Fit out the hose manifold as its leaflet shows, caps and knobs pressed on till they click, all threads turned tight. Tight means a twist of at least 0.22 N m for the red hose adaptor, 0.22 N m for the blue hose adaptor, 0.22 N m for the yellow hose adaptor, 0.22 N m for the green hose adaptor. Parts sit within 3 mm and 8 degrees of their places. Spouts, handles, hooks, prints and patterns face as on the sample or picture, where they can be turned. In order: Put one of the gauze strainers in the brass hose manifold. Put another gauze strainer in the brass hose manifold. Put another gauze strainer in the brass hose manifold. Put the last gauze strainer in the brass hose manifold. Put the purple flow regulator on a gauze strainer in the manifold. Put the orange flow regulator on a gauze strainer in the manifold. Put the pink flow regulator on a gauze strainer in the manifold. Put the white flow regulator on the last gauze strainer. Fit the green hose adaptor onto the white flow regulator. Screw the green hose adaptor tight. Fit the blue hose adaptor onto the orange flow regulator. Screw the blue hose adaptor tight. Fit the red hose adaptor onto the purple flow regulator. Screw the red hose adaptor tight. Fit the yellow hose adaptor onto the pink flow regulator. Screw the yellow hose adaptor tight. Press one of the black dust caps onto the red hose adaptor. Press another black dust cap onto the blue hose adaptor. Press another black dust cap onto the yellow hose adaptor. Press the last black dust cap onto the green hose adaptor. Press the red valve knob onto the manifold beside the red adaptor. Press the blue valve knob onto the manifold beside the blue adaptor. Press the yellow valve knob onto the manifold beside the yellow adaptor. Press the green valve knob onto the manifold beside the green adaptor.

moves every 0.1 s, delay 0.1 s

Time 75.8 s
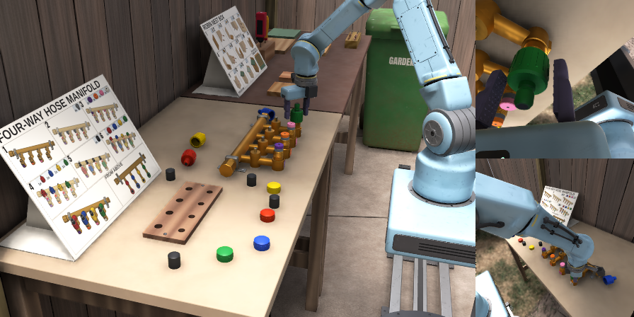C526 R548652634500600500589500546056e603548606

R496502497
R498500499
hold
R500500500
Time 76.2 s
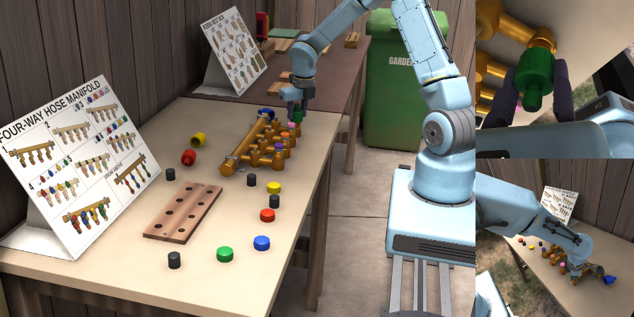C526 R546653633500600500589500546037e601549606

hold
R500500500500500500490
R500500500500502500500
R501500499500511500500
R501500497500522500500
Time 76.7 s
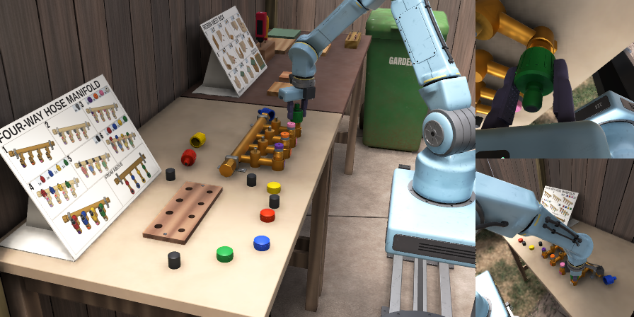C526 R546653633500600500589500546036e601549606

R501500495500535500500
R501500493500545500500
R499500492500552500500
R498500492500554500500
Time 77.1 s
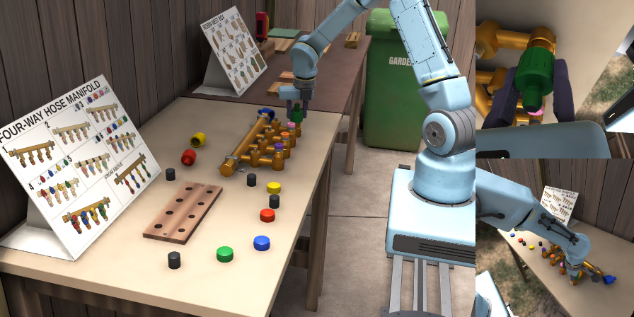C526 R547653631500600500600500497036e598547601

R496500493500555500500
R495500494500556500500
R493500495500557500500
R493500496500557501500
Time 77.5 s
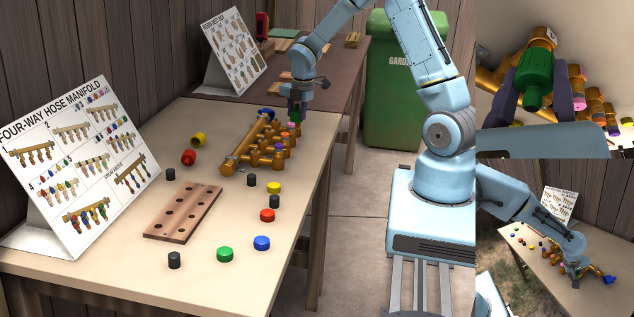C526 R545653628500600500573500432036e592545594

R492500498500558501500
R492500500500559501500
R492500502500558501500
R493500504500559501500
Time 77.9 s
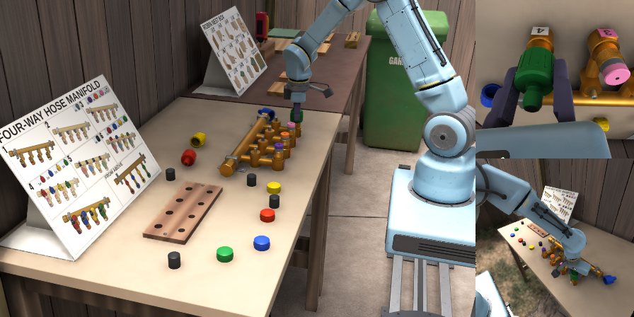C526 R541653627500600500484500401036e585546588

R494500506500559501500
R495500507500558500500
R497500508500559501500
R499500509501558501500
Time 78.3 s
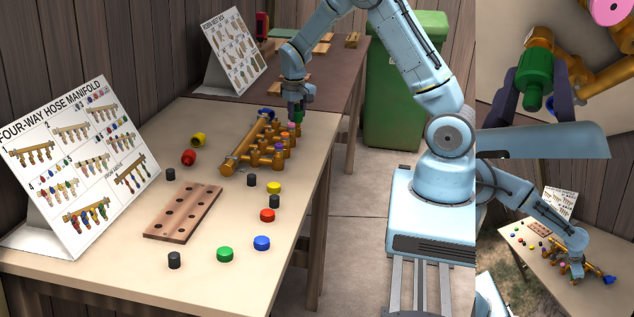C526 R538653629500600500413500450036e577548583

R501500509501559501500
R503500509501559501500
R505500508501558501500
R507500508501558501500
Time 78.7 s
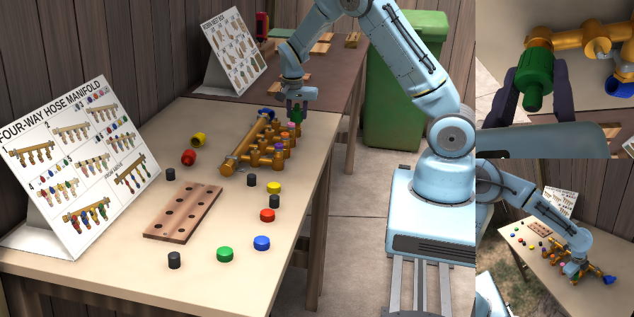C526 R538653633501600500407501536036e570552578

R508500506501558501500
R509500505501558501500
R510500503502558501500
R511499501502558500500
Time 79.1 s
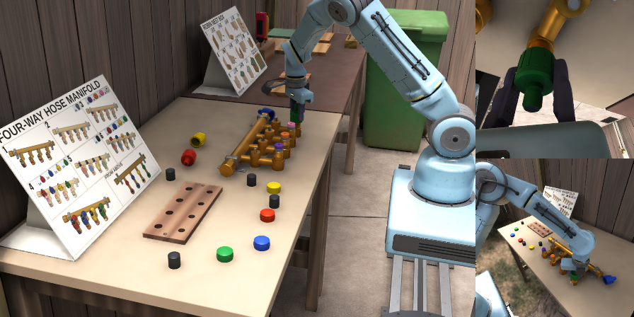C526 R541653635500600499469501595036e563556573

R510499499502558500500
R510499497502558500500
R509499496502554500500
R508499495502550500500
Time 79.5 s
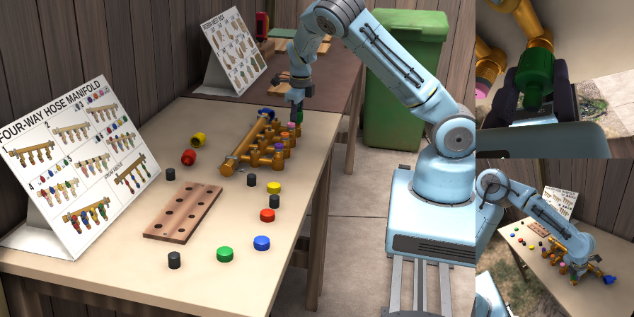C526 R544653635500600498544502590036e556561566

R506499496502539499500
R505499497501528499510
R504499498501516499500
R501500499501506499500
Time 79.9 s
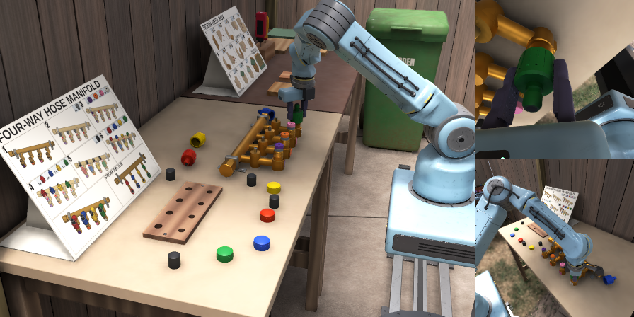C526 R546653633499600499592501539040e550567560

hold
hold
R502500502500491500500
R502500505500480499500
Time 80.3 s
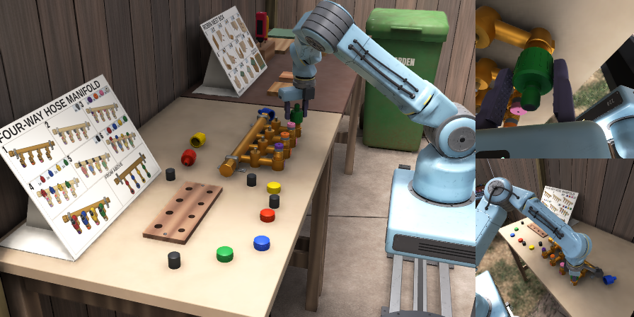C526 R546653633500600500594500533047e549568559

R500500507500467499500
R496501507499456500500
R493500507499448500500
R490500506500444499500
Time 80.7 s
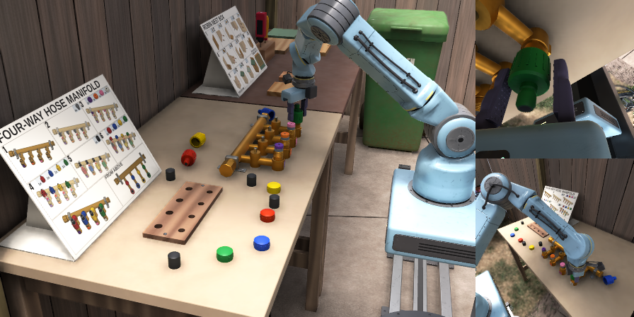C526 R546653635500600500569500573047e554563565

R488500503500442499500
R488500501499442499500
R489500499499442500500
R489500496499442500500
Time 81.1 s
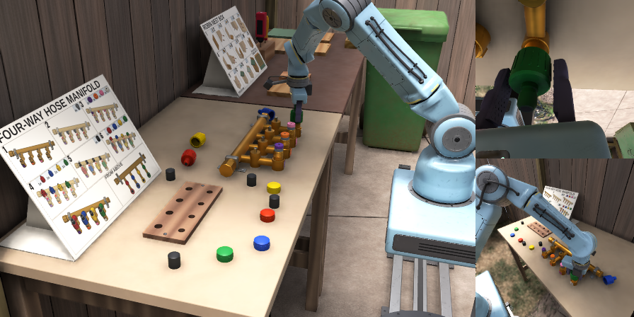C526 R542653637500600500489500599047e561557572

R490500494500443499500
R492500492500443499500
R494500490499442500500
R497500489499442500500
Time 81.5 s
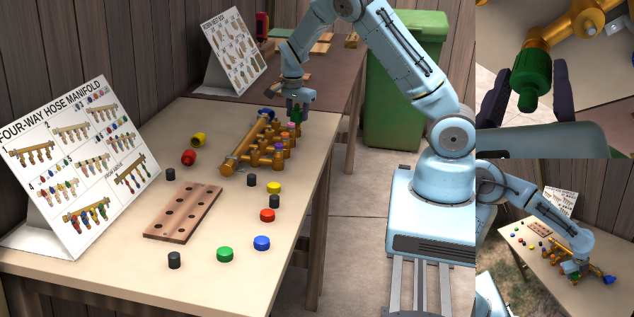C526 R537653634500600500416500555047e568553578

R498500488500441499500
R500500488500441499500
R504500489500442500500
R506500491500443500500
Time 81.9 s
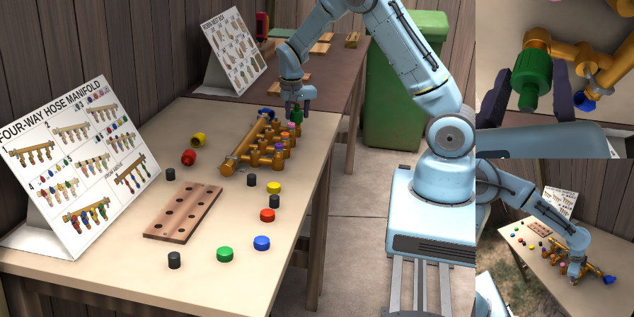C526 R537653629500600500405500469047e575549582

R508500492500442500500
R509500493500442499500
R511500496500441499500
R511500498500442500500
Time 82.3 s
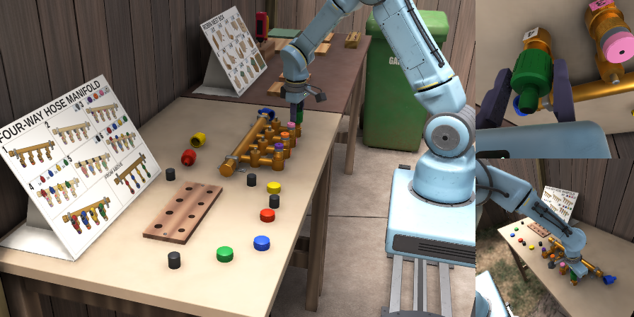C526 R540653626500600500463500407047e583546586

R511500501500443500500
R511499503500445500500
R509500506500444500500
R508500507500444500500e513501513
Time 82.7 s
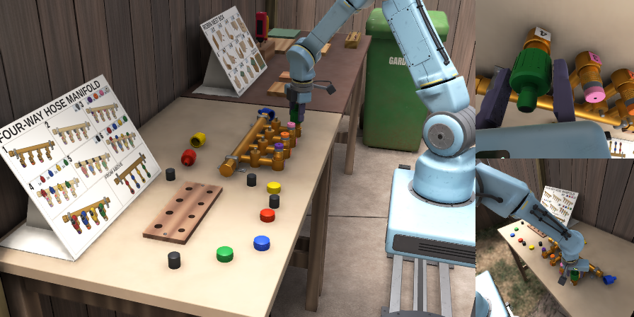C526 R545653626500600500547500412047e591545592

R506500508500444500500
R505500509500445500500
R503500511500447500500
R500501510500449500500
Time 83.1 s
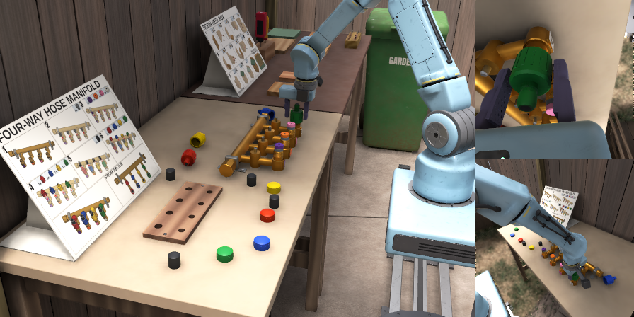C526 R547653629500600500594500467047e597546599

R498501508500457500500
R497500506500468500500
R496500503500480500482
R497500501500491500500
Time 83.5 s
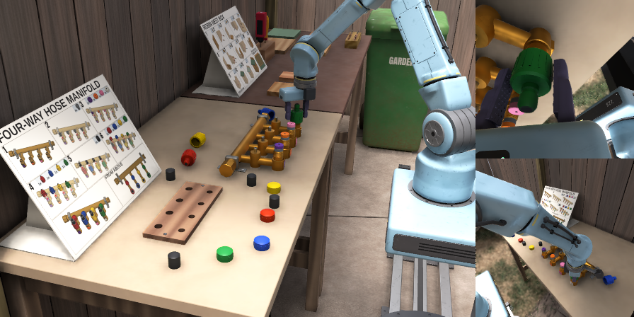C526 R547653633500600500594500535047e601548605

hold
R500500499
hold
hold
